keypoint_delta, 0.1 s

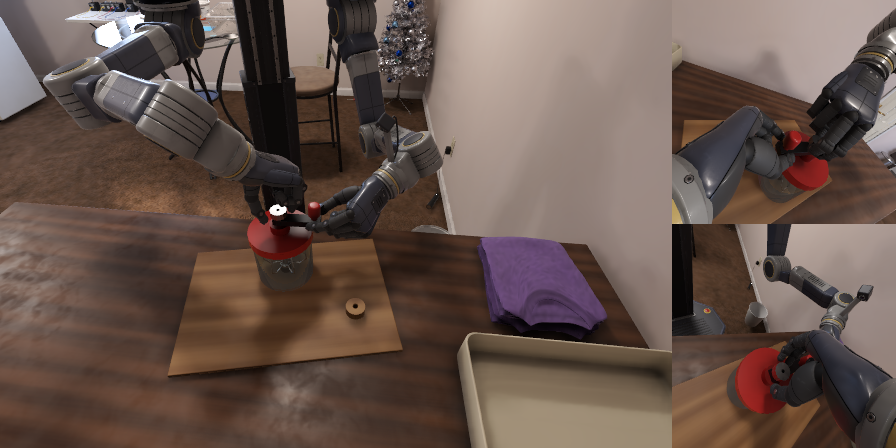R -104 382 448, 0 100 0, 75 0 66, 37, tips 14 21 125, 24 72 125, 6 72 125, -10 40 66, -21 39 59. L -39 405 447, -91 41 4, 4 0 100, 7, tips 15 -32 124, 15 -62 125, 6 -45 63, -10 -43 56, -22 -42 51. Base. Camera 556, 0 68 73, 100 0 0

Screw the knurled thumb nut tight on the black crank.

R501499500501499491497499509m500499500r500500500l500500500 L500500500500499495500499508t505463481i509540476m500500500r500501500l500500500 B500500500
